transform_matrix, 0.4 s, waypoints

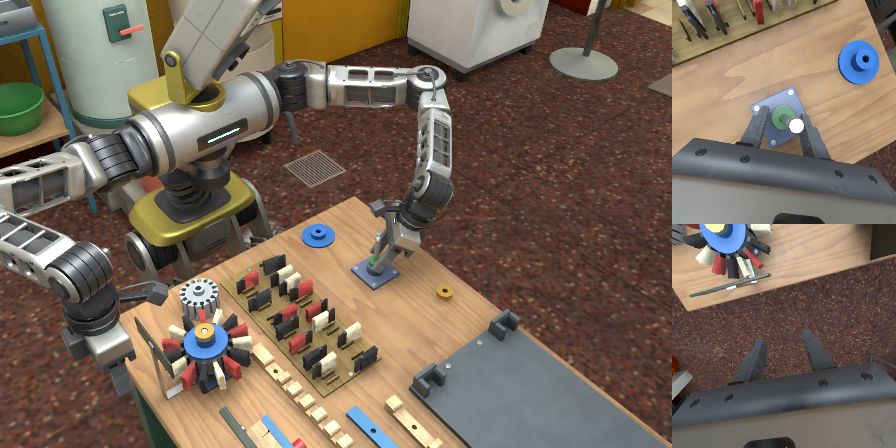R 439 -421 217, 0 0 -100, 100 -6 0, 50. L 407 162 46, -30 -35 -89, -76 65 0, 42. Base. Camera 1052 -566 1010, -54 51 -67, 67 74 2
right matrix: 0.060 0.998 -0.002 0.439 0.998 -0.060 -0.002 -0.421 -0.002 -0.002 -1.000 0.217; gripper: 0.050
left matrix: -0.574 -0.763 -0.296 0.407 -0.679 0.646 -0.347 0.162 0.457 0.002 -0.890 0.046; gripper: 0.042
base: 0.000 0.000 0.000

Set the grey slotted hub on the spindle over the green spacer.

right matrix: 0.060 0.998 -0.002 0.439 0.998 -0.060 -0.002 -0.421 -0.003 -0.002 -1.000 0.217
left matrix: -0.577 -0.761 -0.297 0.401 -0.677 0.649 -0.347 0.150 0.457 0.001 -0.890 0.126
